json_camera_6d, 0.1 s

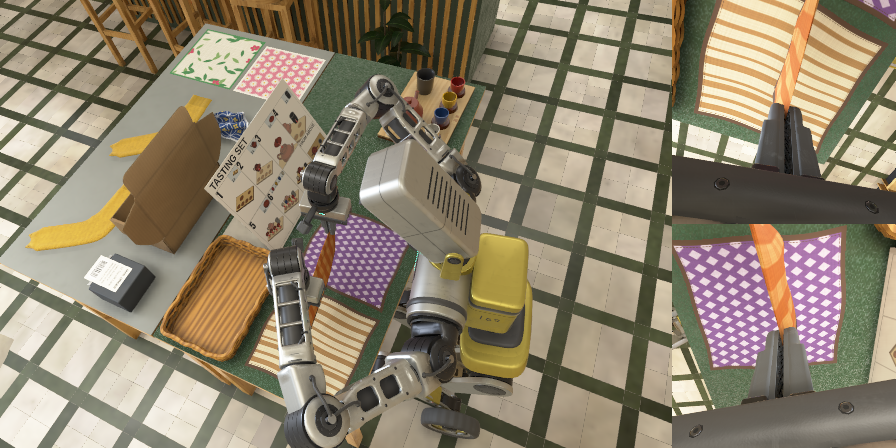R -14 12 1165, 10 52 85, -95 -20 23, 2. L -73 183 1068, 10 52 85, 95 19 -23, 3. Base. Camera 1186, -10 -52 -85
{"right": {"position": [-0.014, 0.012, 1.165], "rotation": [-0.290, 0.832, -0.472, -0.952, -0.202, 0.229], "gripper": 0.002}, "left": {"position": [-0.073, 0.183, 1.068], "rotation": [0.281, -0.833, 0.477, 0.955, 0.191, -0.228], "gripper": 0.003}, "base": [0.000, 0.000, 0.000]}

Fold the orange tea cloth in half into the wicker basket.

{"right": {"position": [-0.014, 0.012, 1.165], "rotation": [-0.292, 0.833, -0.471, -0.952, -0.204, 0.230], "gripper": 0.000}, "left": {"position": [-0.074, 0.184, 1.068], "rotation": [0.282, -0.832, 0.478, 0.954, 0.192, -0.229], "gripper": 0.002}, "base": [0.000, 0.000, 0.000]}
